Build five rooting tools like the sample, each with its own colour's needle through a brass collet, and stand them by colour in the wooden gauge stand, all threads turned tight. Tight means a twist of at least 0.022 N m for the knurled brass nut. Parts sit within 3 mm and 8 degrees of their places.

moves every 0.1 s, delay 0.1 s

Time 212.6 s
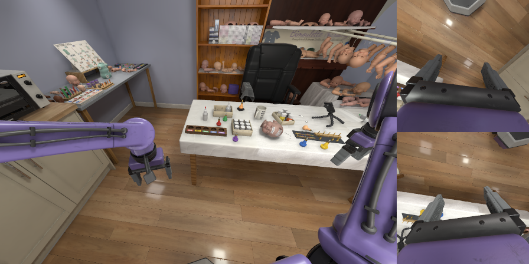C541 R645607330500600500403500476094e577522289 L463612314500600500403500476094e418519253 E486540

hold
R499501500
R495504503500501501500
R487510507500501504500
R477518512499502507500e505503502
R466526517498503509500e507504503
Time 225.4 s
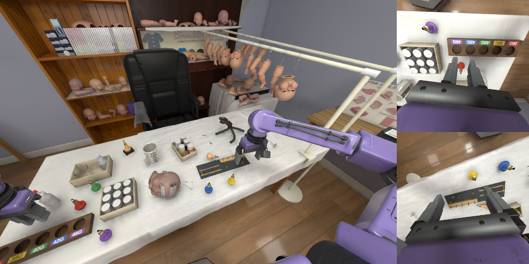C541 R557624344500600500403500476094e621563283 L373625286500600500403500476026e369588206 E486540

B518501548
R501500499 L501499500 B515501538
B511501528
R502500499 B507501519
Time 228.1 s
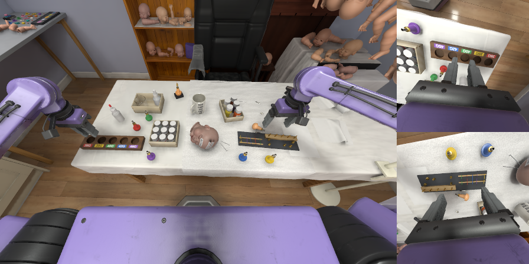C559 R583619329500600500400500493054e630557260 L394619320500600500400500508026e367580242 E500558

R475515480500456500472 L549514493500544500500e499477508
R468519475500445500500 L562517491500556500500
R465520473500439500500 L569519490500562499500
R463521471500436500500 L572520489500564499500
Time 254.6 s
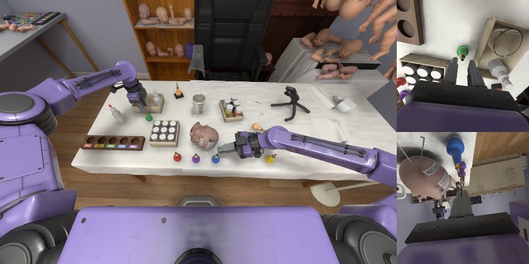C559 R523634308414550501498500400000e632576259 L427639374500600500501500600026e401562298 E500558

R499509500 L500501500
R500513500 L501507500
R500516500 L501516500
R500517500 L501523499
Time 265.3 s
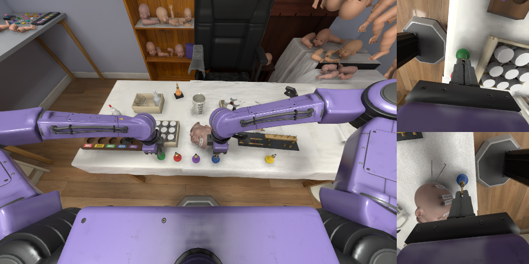C559 R521637308500600500499500400004e600554297 L454649313500600500501500600007e385557283 E500558

R500505500
R500505500
hold
hold
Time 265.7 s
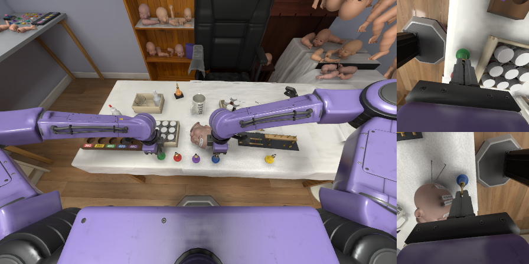C559 R521638308501600500499500400004e599554297 L454649313500600500501500600007e385557283 E500558

R501501500
R501498500
R500497500
R499497500
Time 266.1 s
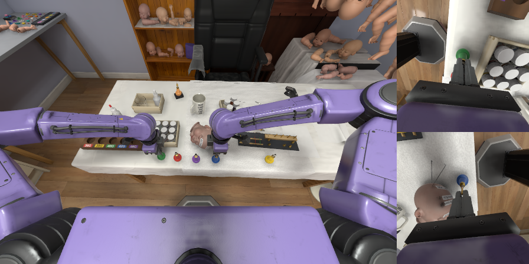C559 R522638308500600500499500400004e599554296 L454649313500600500501500600007e385557283 E500558

R499500500
R499503500
R500505500e499507502
R500505500
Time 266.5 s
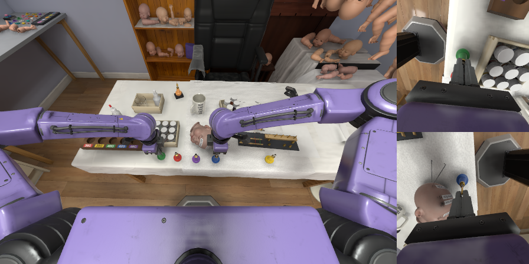C559 R521638308500600500499500400004e599554297 L454649313500600500501500600007e385557283 E500558

R500504500
hold
hold
hold
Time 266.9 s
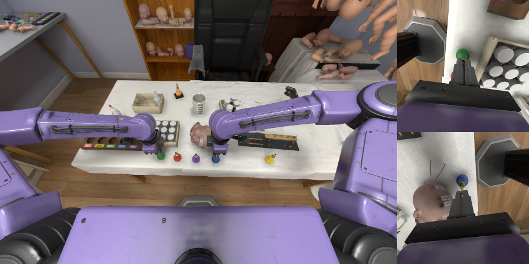C559 R521639308500600500499500400004e599556297 L454649313500600500501500600007e385557283 E500558

R500506500 L500501500500500500519
R500511500 L500499500
R500516500 L500492500
R500515500 L503482500500500500496
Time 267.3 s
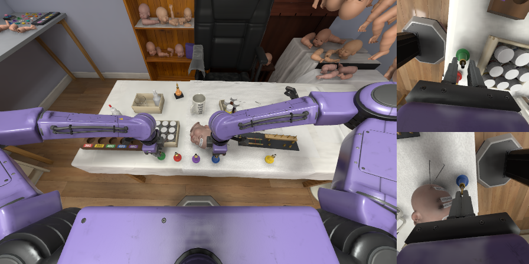C559 R521642308500600500499500400004e599556297 L454648313500600500501500600026e385557283 E500558

R500510499 L511469498
R500505499500500500514 L521459495e510479502
L534456492e520474509
R501499500 L543460490e528472515
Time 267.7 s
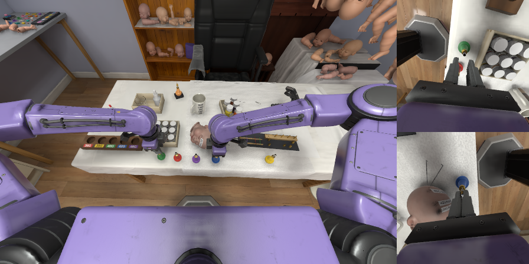C559 R521645308500600500499500400018e598558299 L461635311500600500501500600022e388550283 E500558

R501491500 L539470491e529476516
R501481501 L530480493e522483512
R504468501500499500500 L516490496
R511459503500497500500e516484484
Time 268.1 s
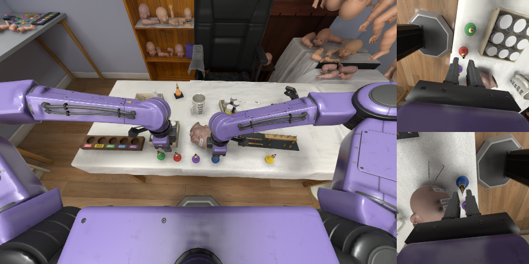C559 R521639308500600500499500400018e599555297 L472627308500600500501500600022e396543287 E500558

R527464508500492500500e531491475
R544478512500488500500e543504468
R561496517500484500500e549517461 L501500500
R570509519500482500500e549524456
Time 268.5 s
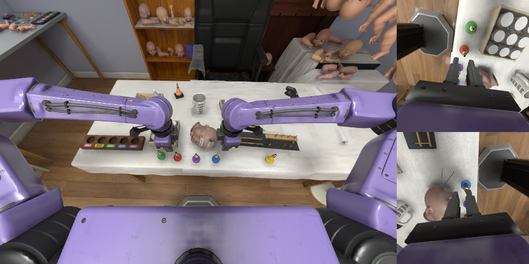C559 R535630312500600500512500401018e613555286 L473626308500600500501500600022e397542287 E500558

R574518520500481499500e546530453
R575521520500480499500
R575522520500480499500
R576522520500480499500
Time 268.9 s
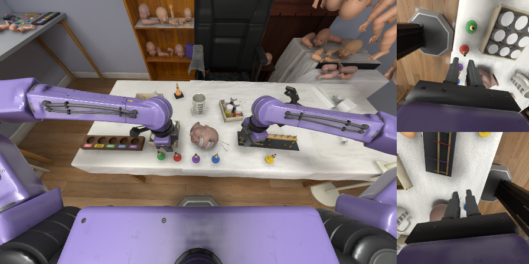C559 R561636319499600500535500406018e627565269 L473626308500600500501500600022e396543287 E500558

R576522520500480499500
R574523520500481499500
R566526518500483499500
R555529515500486499500
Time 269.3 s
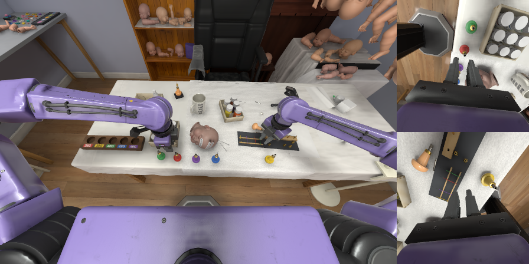C559 R586644326499600500556500417018e632570258 L473626308500600500501500600022e396543287 E500558

R537527510500490499500
R522523505
R509514502
R503507500501499499500
